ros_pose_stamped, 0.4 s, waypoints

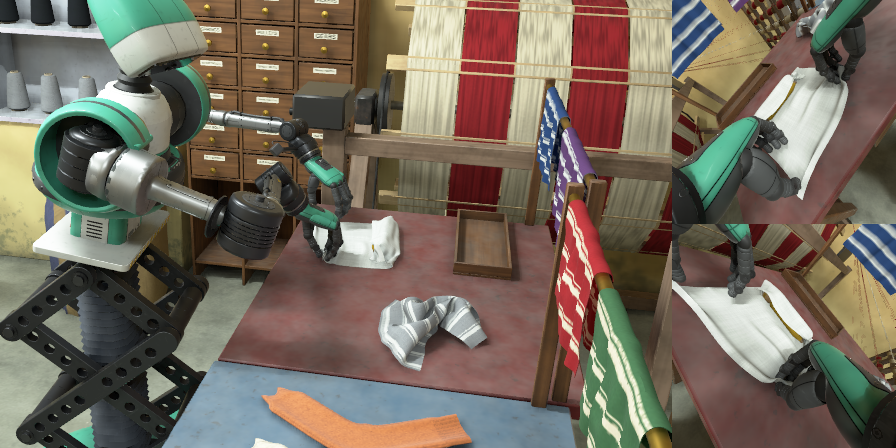R 420 136 814, 5 2 -100, 92 38 6, 0, tips 16 42 123, 21 56 125, 4 56 125, -13 52 122, -28 54 109. L 410 331 836, 4 -2 -100, -89 46 -4, 54, tips 15 -12 125, 21 -81 126, 4 -82 125, -12 -82 122, -27 -84 110. Base. Camera 563 -1357 1513, -7 92 -39, 100 9 3
right_pose: {position: {x: 0.4205, y: 0.1364, z: 0.8139}, orientation: {x: 0.557, y: 0.830, z: 0.023, w: 0.016}}
right_gripper: {position: 0.0000}
right_thumb: {thumb_x: 0.0157, thumb_y: 0.0418, thumb_z: 0.1227}
right_index: {index_x: 0.0207, index_y: 0.0560, index_z: 0.1249}
right_middle: {middle_x: 0.0037, middle_y: 0.0564, middle_z: 0.1247}
right_ring: {ring_x: -0.0127, ring_y: 0.0516, ring_z: 0.1217}
right_little: {little_x: -0.0280, little_y: 0.0541, little_z: 0.1092}
left_pose: {position: {x: 0.4104, y: 0.3307, z: 0.8355}, orientation: {x: -0.520, y: 0.854, z: -0.019, w: 0.009}}
left_gripper: {position: 0.0540}
left_thumb: {thumb_x: 0.0151, thumb_y: -0.0124, thumb_z: 0.1247}
left_index: {index_x: 0.0208, index_y: -0.0813, index_z: 0.1255}
left_middle: {middle_x: 0.0042, middle_y: -0.0816, middle_z: 0.1252}
left_ring: {ring_x: -0.0124, ring_y: -0.0820, ring_z: 0.1216}
left_little: {little_x: -0.0274, little_y: -0.0840, little_z: 0.1096}
base: {forward: 0.0000, left: 0.0000, turn_left: 0.000}

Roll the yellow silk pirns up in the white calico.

right_pose: {position: {x: 0.4207, y: 0.1364, z: 0.8126}, orientation: {x: 0.558, y: 0.829, z: 0.022, w: 0.018}}
right_thumb: {thumb_x: 0.0176, thumb_y: 0.0569, thumb_z: 0.1167}
right_index: {index_x: 0.0205, index_y: 0.0466, index_z: 0.1216}
right_middle: {middle_x: 0.0041, middle_y: 0.0520, middle_z: 0.1228}
right_ring: {ring_x: -0.0127, ring_y: 0.0515, ring_z: 0.1217}
right_little: {little_x: -0.0279, little_y: 0.0545, little_z: 0.1092}
left_pose: {position: {x: 0.3981, y: 0.3355, z: 0.8319}, orientation: {x: -0.537, y: 0.843, z: -0.024, w: 0.014}}
left_gripper: {position: 0.0561}
left_thumb: {thumb_x: 0.0151, thumb_y: -0.0112, thumb_z: 0.1247}
left_index: {index_x: 0.0208, index_y: -0.0823, index_z: 0.1255}
left_middle: {middle_x: 0.0043, middle_y: -0.0827, middle_z: 0.1252}
left_ring: {ring_x: -0.0124, ring_y: -0.0830, ring_z: 0.1216}
left_little: {little_x: -0.0273, little_y: -0.0845, little_z: 0.1096}
base: {forward: -0.0001, left: 0.0002, turn_left: 0.000}
